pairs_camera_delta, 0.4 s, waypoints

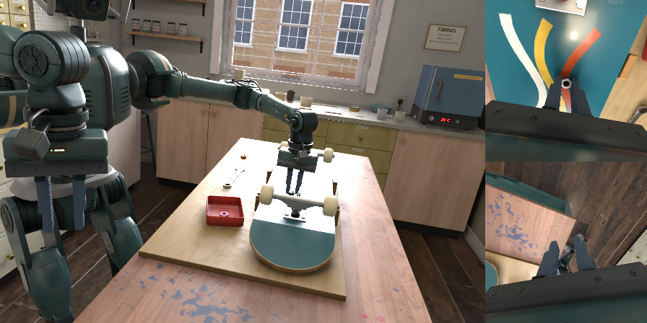R -238 79 483, -10 94 33, -92 3 -38, 26. L 148 85 1076, -11 94 33, -95 -19 24, 16. Base. Camera 492, 10 -94 -32

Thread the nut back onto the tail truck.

R: position x=+0 y=+0 z=+0 | L: position x=+3 y=-25 z=-13 rotation rx=-0.5 ry=+5.0 rz=+1.7 grip=-16 | base forward=+0 left=+0 turn_left=+0.0
